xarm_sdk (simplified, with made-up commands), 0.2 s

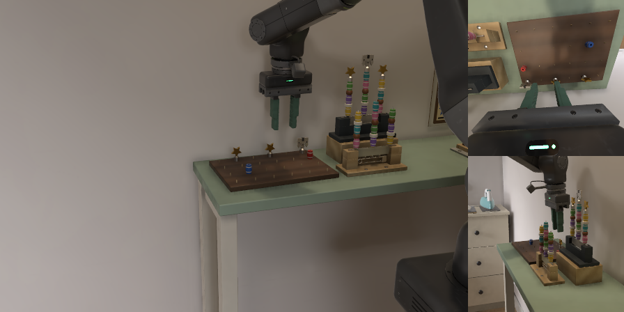R 542 223 938, 6 0 -100, -9 100 -1, 33. Camera -578 574 1262, 93 -19 -33, -21 -98 -1
arm.set_servo_cartesian([542.1, 223.0, 938.0, -179.5, 3.5, -174.7])
arm.set_gripper_position(259)

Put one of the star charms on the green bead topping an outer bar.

arm.set_servo_cartesian([555.9, 244.6, 913.7, -179.8, 4.5, -174.5])
